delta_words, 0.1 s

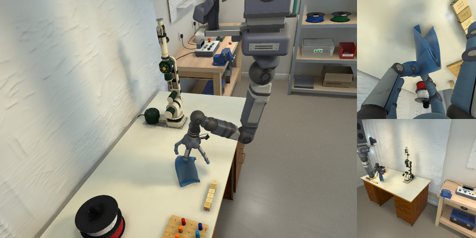R -64 929 975, -29 96 -2, -33 -12 -94, 6, tips 0 -2 142, 114 0 129, 0 20 147, -56 0 147. Base. Camera 1894, -7 57 82, 99 12 0

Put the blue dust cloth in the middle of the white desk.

R right 11 down 26 away 28 tipaway 1 tipright 4 close 6t500503498i500500500m499493497r500500500 B500500500
